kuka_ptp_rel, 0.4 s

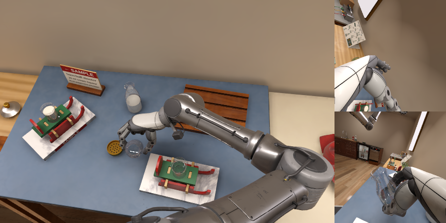R joints 26 63 -43 115 109 -50 -34, 466 -184 151, -28 36 -89, 35 90 25, 50, tips 13 17 134, 25 83 135, 6 84 135, -11 47 60. L joints 25 71 28 116 -101 76 -67, 551 349 654, 58 -80 -17, -72 -60 35, 104, tips 9 10 133, 25 -112 135, 6 -113 135, -11 -113 131. Torso joints 909. Camera 28 -282 996, 55 -2 -83, -11 -99 -5

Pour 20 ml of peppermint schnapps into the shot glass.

R: PTP_REL {A1 6.22, A2 -10.46, A3 -9.42, A4 -4.93, A5 -2.81, A6 -2.49, A7 15.28}
R: GRIP(35.9)
L: PTP_REL {A1 0.01, A2 0.03, A3 0.06, A4 0.01, A5 0.04, A6 0.04, A7 0.02}
